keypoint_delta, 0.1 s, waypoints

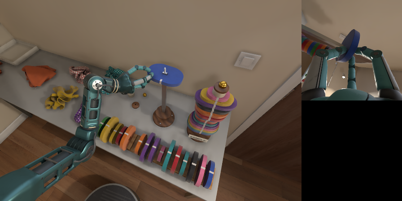R -32 473 478, 90 -2 44, -3 -100 0, 21, tips 0 -24 151, 14 8 151, -14 8 150. Base. Camera 1692, -5 82 57, 100 6 0

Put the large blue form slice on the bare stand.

R500500500502529500500472500t500488500i516509501m483510501 B500500500
